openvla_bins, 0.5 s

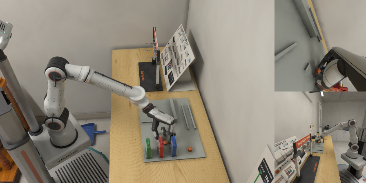R 149 265 1373, 6 99 13, 100 -7 1, 17, tips 21 39 176, 21 93 178, 9 62 105, -14 57 94, -30 55 85. Base. Camera 1168, -3 -73 -68

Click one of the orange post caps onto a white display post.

128 128 128 128 128 128 17 128 132 128 128 123 128 128 128 128 128 128 128 128 128 128 128 128 128
